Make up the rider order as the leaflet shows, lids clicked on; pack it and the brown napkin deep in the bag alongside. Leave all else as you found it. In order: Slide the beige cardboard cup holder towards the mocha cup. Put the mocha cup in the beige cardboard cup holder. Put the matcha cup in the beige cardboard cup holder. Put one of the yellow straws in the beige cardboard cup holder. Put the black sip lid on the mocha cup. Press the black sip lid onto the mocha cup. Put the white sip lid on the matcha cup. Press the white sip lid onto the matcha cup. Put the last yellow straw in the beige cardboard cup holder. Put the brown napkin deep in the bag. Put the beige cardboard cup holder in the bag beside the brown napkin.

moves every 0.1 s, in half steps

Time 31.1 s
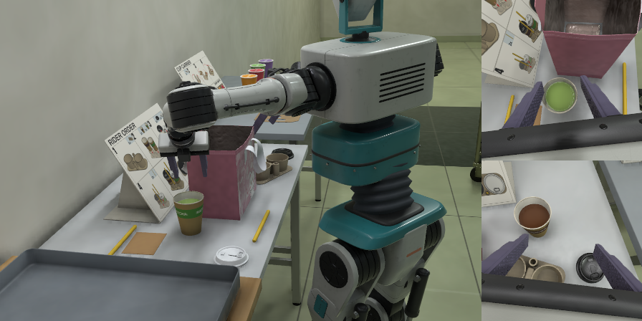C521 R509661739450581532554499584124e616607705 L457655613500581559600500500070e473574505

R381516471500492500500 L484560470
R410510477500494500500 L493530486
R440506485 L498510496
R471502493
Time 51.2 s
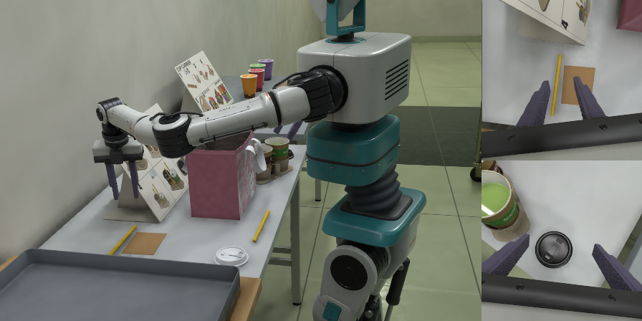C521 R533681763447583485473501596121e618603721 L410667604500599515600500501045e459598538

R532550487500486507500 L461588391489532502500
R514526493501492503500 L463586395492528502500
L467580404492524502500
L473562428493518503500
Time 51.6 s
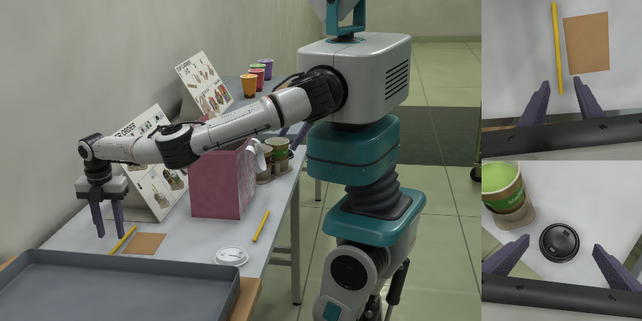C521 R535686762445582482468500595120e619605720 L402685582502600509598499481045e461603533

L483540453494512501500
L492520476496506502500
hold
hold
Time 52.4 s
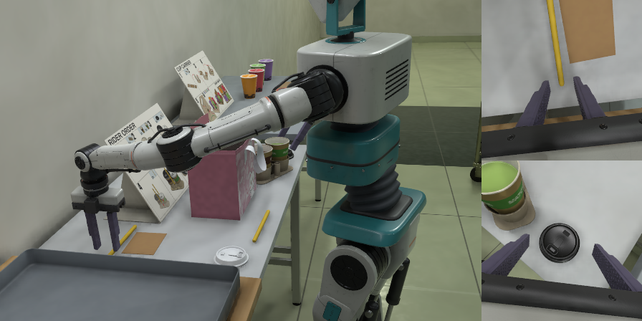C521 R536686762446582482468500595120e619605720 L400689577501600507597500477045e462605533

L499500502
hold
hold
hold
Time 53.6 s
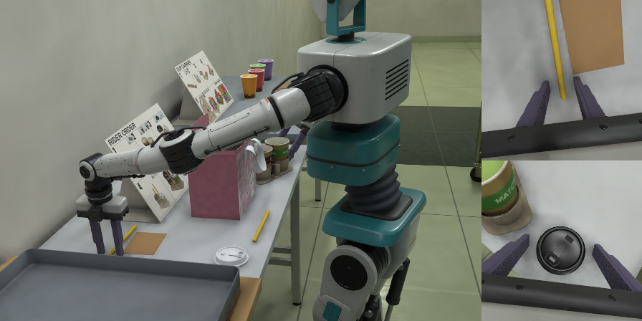C521 R530695759446582482468500595120e613611719 L401697582501600507597500476045e462608540

R500500500
hold
R500500500500500500464 L501504503500500500463
L501500503
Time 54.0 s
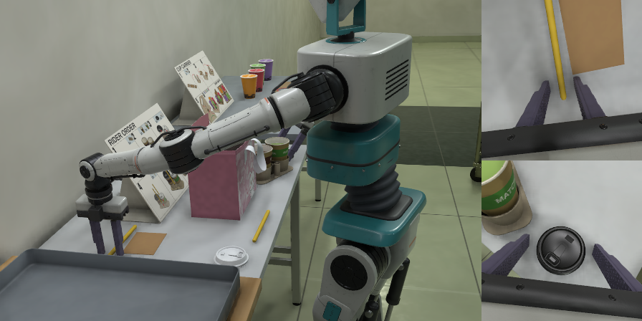C521 R530695759446582482468500595120e613611719 L401697582501600506597500476045e462608540

L499498502
hold
L500498500
hold
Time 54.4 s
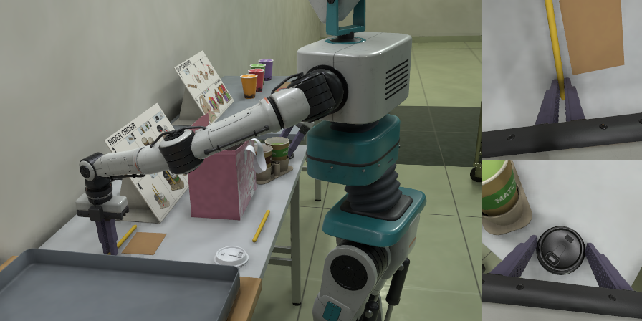C521 R530695759446582482468500595090e613611719 L401696582501600507597500476010e462608540

hold
hold
hold
hold
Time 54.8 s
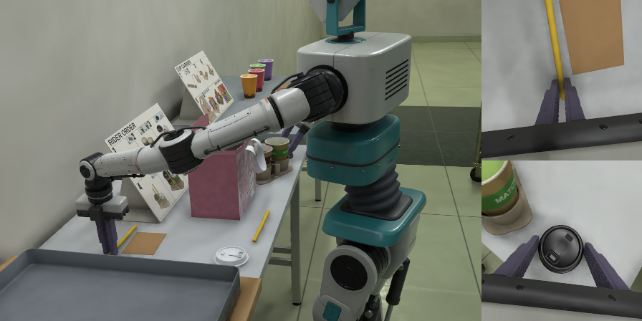C521 R530695759446582482468500595086e613611719 L401696582501600507597500476010e462608540

R500480500
R500456500
R500434500
R498422499498502499500
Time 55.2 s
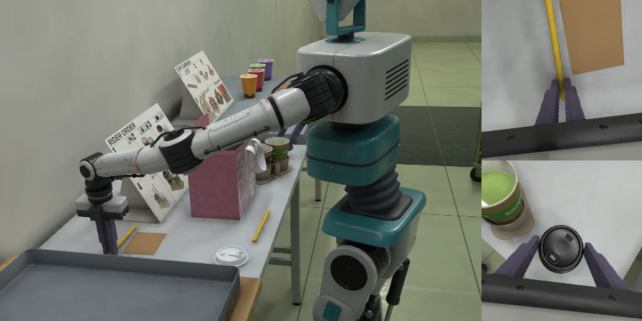C521 R530685759446582482469500595085e616607720 L401696582501600507597500476010e462608540

R496406500499508497500
R491400496499512497500
R487426491501514498500
R490468493
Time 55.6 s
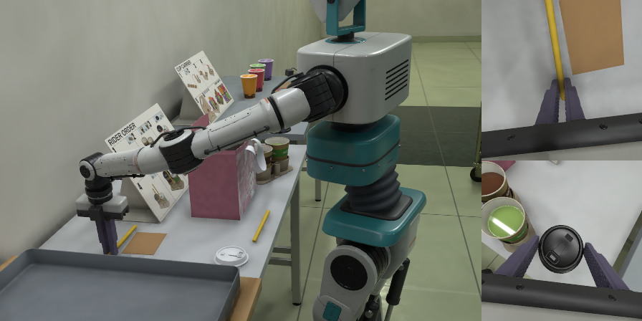C521 R528667758446583488477499597085e623598721 L401696582501600507597500476010e462608540

hold
hold
R490490489500502500500
R479476477500504500500
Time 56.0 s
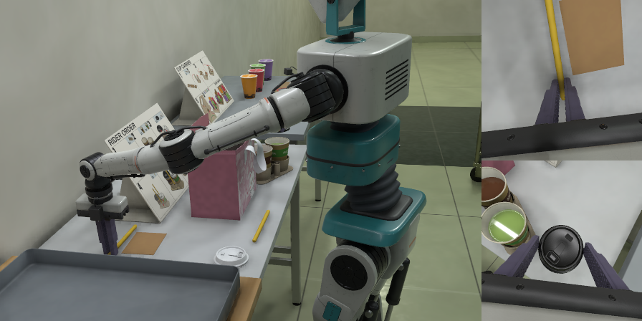C521 R526665756446583488479500598085e623597721 L401696582501600506597500476010e462608540

R466466461500512500500
R455462447500520500500
R447464430499522502500
R444470421498518503500
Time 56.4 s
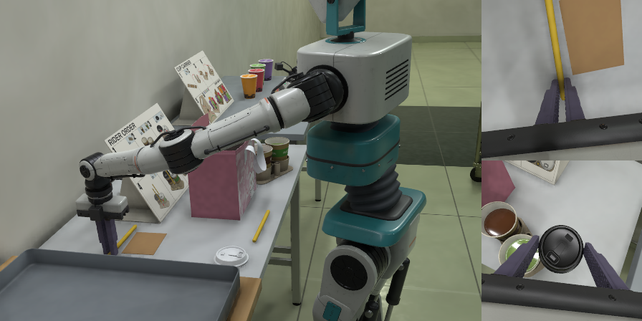C521 R516658744444583496492499600085e624595721 L401696582501600506597500476010e462608540

R452478431498512503500
R469484449
R484490473
R494496491499500502500
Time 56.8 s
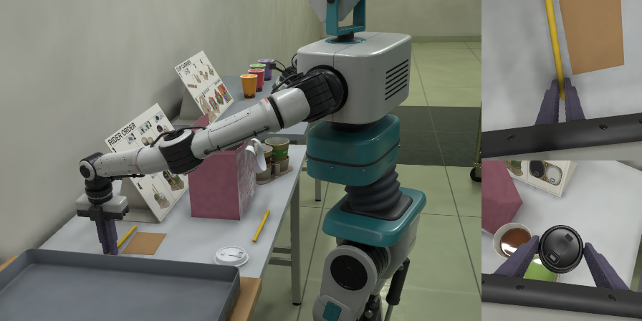C521 R510655735443582498496500600085e622595721 L401696582501600507597500476010e462608540

hold
hold
R500504478
R497508453
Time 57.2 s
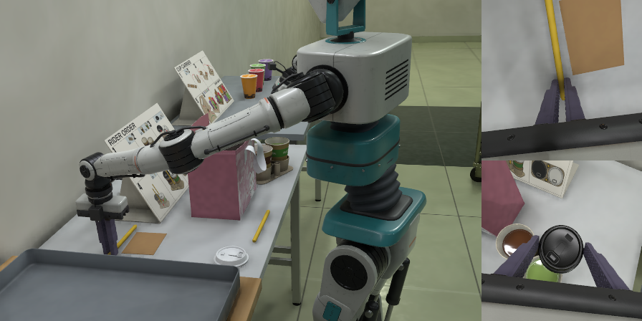C521 R510655731443582497496500600085e623595721 L401696582501600506597500476010e462608540

R495512435
R493516426
R492518421
R493518422
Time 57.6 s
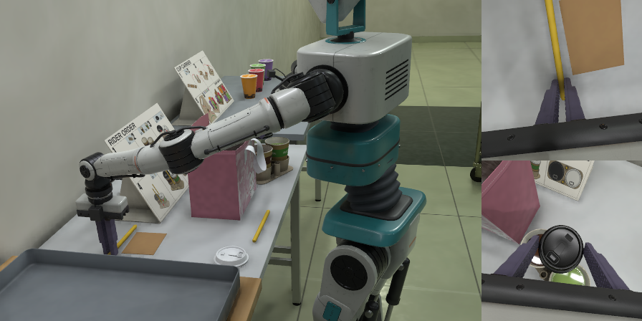C521 R508659715442582498496500600085e622597721 L401696582501600506597500476010e462608540

R495522435
R497528453
R497532475
R499532490
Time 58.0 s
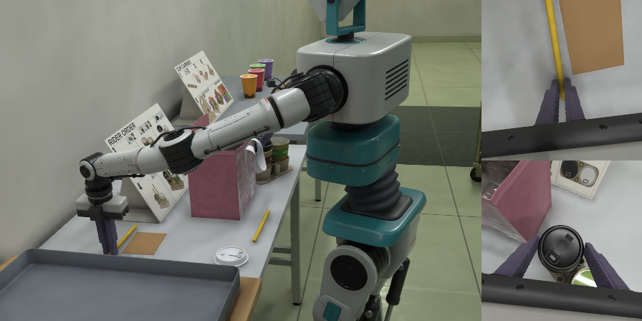C521 R507665707443582498496500600086e620601721 L401696582501600507597500476010e462608540

R500528500
R500524500
R500514500
hold
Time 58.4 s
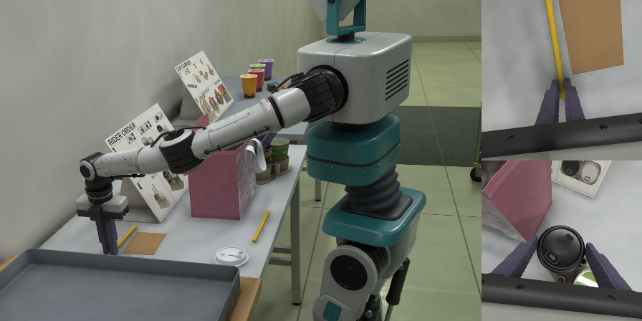C521 R507668706442581497496501600090e620602721 L401696582501600507597500476010e462608540

hold
R502510501501500498494
R500500500500500500500
hold
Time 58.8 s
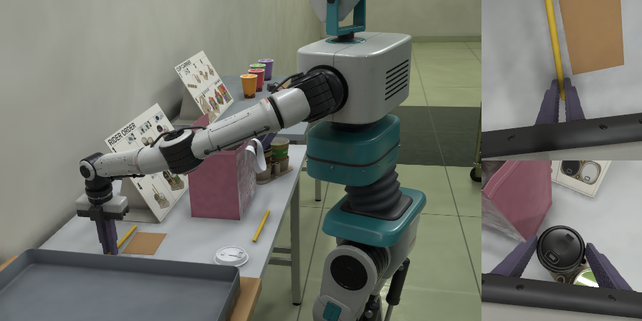C521 R507668707442581497496500600091e620602721 L401696582501600507597500476010e462608540

hold
hold
R499502502500500500515
hold
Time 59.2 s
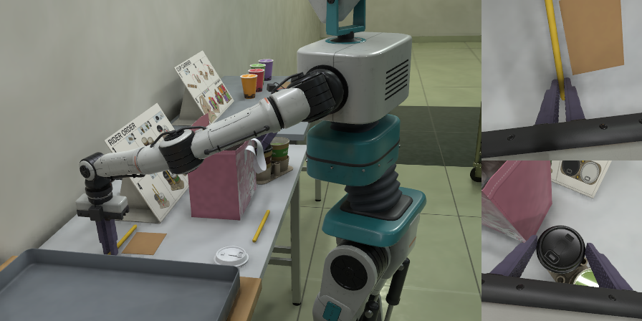C521 R507668707442581497496501600092e620602721 L401696582501600507597500476010e462608540

hold
hold
hold
hold
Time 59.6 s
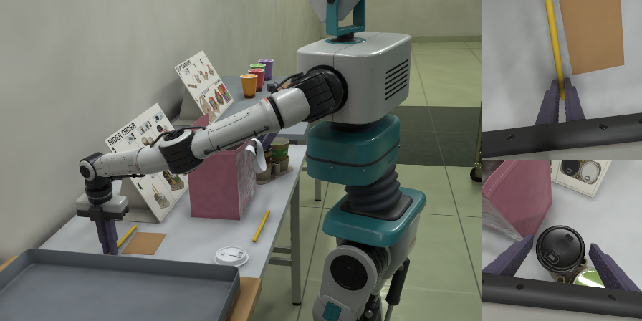C521 R507668707442581497496501600106e620602721 L401696582501600506597500476010e462608540

hold
hold
R500498500
R500490500501500498500
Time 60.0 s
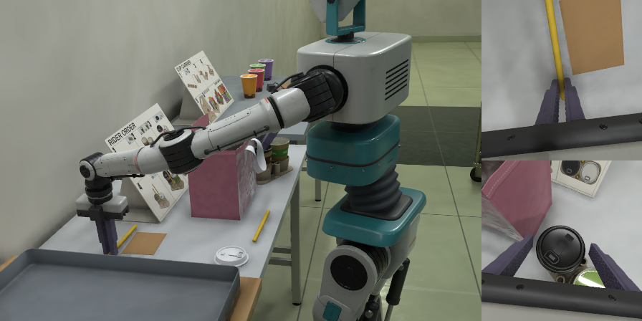C521 R507668707442582497496500600106e620602720 L401696582501600507597500476010e462608540

R500478500
R498470499
R497466501
R497476501
